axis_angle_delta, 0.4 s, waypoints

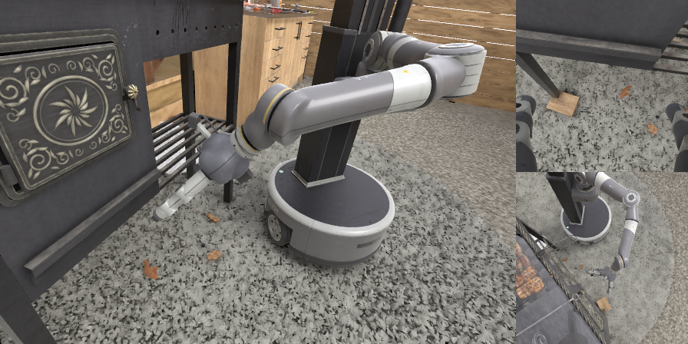R 257 -733 113, -43 -54 -72, -78 63 0, 152, tips 0 -93 176, 30 125 157, 0 90 178, -30 125 157. Camera 739 -823 470, -73 41 -54, 43 90 10

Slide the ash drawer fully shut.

done
